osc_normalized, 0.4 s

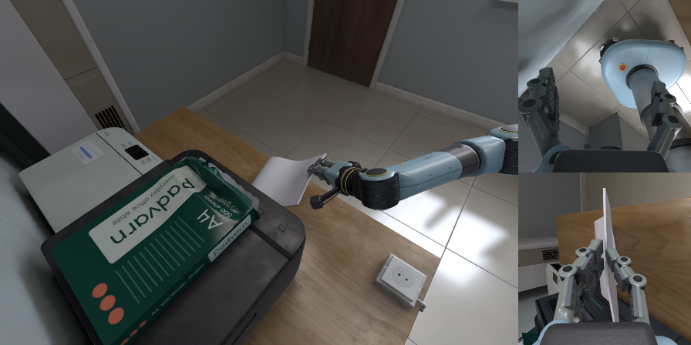R 418 -654 935, 31 -76 -58, -49 40 -78, 3. L 283 241 759, 0 0 -100, 0 -100 0, 104. Camera 585 -201 1471, -1 -65 -76, -100 6 -4

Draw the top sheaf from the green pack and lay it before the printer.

[-0.214, 0.192, -0.424, -0.044, -0.059, 0.002, 0.99, 0.001, -0.001, 0.000, 0.000, 0.000, -0.001, -1.00]
